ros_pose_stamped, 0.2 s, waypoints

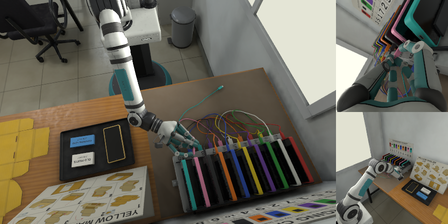R 792 241 920, 60 80 -10, -28 9 -96, 1, tips 0 -5 150, 38 -13 147, 9 8 147, -2 8 151, -9 0 151. Base. Camera 920 128 1599, -39 5 -92, 18 98 -2
pose: {position: {x: 0.7915, y: 0.2413, z: 0.9205}, orientation: {x: -0.664, y: 0.329, z: -0.122, w: 0.661}}
gripper: {position: 0.0007}
thumb: {thumb_x: 0.0000, thumb_y: -0.0054, thumb_z: 0.1498}
index: {index_x: 0.0376, index_y: -0.0125, index_z: 0.1467}
middle: {middle_x: 0.0087, middle_y: 0.0076, middle_z: 0.1468}
ring: {ring_x: -0.0017, ring_y: 0.0079, ring_z: 0.1507}
little: {little_x: -0.0090, little_y: 0.0000, little_z: 0.1510}
base: {forward: 0.0000, left: 0.0000, turn_left: 0.000}

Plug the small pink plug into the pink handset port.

pose: {position: {x: 0.7969, y: 0.2402, z: 0.9212}, orientation: {x: -0.660, y: 0.328, z: -0.109, w: 0.668}}
gripper: {position: 0.0000}
thumb: {thumb_x: 0.0000, thumb_y: 0.0076, thumb_z: 0.1437}
index: {index_x: 0.0280, index_y: -0.0090, index_z: 0.1436}
middle: {middle_x: 0.0004, middle_y: 0.0000, middle_z: 0.1408}
ring: {ring_x: 0.0058, ring_y: -0.0076, ring_z: 0.1421}
little: {little_x: 0.0083, little_y: 0.0029, little_z: 0.1428}
base: {forward: 0.0000, left: 0.0002, turn_left: 0.000}
